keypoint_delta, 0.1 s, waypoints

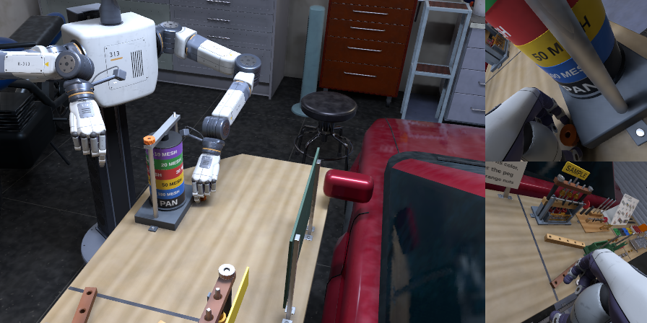R -338 619 1010, -1 100 0, 41 1 -91, 27, tips 15 18 124, 15 76 125, 6 44 74, -10 40 66, -22 39 60. L -109 901 1239, 0 100 0, 27 0 96, 22, tips 15 -21 124, 15 -72 126, 6 -43 74, -10 -40 66, -21 -39 60. Base. Camera 917, 1 53 85, 100 -3 0

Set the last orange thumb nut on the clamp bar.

R499500500499501504503501496t500500500i501500500m500500500r500500500l500500500 L500501500498500492503499508t500495500i500508500m500500500r500499498l500501499 B500500500
